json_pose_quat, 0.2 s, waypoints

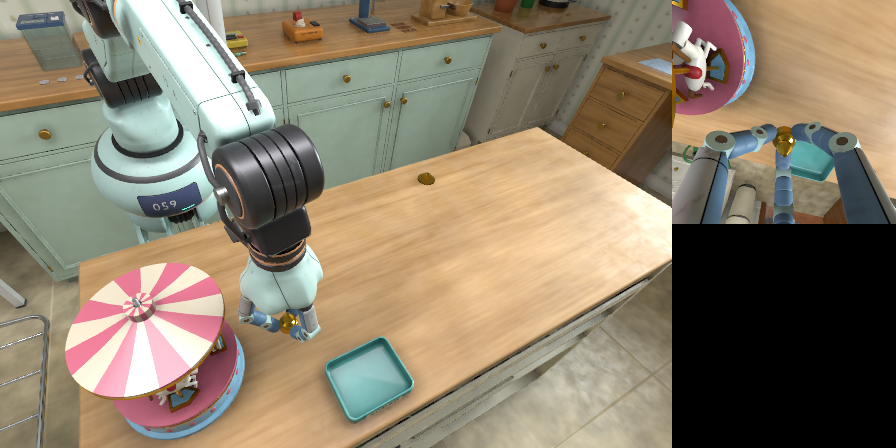R 599 121 106, 0 0 -100, 18 98 0, 19, tips 0 -18 145, 15 9 146, -16 8 146. Base. Camera 842 59 548, -62 33 -71, 45 89 3
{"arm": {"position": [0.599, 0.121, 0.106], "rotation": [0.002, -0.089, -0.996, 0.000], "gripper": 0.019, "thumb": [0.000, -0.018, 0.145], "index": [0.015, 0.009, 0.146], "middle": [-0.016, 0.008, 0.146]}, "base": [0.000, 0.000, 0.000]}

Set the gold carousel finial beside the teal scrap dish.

{"arm": {"position": [0.598, 0.121, 0.053], "rotation": [0.001, -0.087, -0.996, -0.001], "gripper": 0.004, "thumb": [0.000, -0.008, 0.141], "index": [0.000, 0.001, 0.138], "middle": [0.001, 0.000, 0.138]}}
